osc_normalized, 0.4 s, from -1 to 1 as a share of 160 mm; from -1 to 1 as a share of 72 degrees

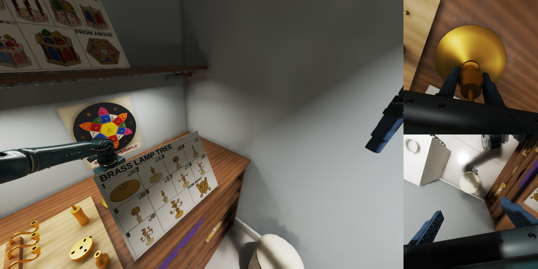R 349 -401 416, -1 0 -100, 0 100 0, 110. L 548 395 65, 0 0 -100, 92 -40 0, 41. Base. Head 1 29. Camera 120 1 566, 87 2 -49, 2 -100 0

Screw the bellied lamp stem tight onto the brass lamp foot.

[0.000, 0.000, 0.000, 0.000, 0.000, 0.000, -1.00, 0.005, -0.006, -0.002, 0.007, -0.008, -0.697, 0.43, 0.000, 0.000, 0.000, 0.000, 0.000]
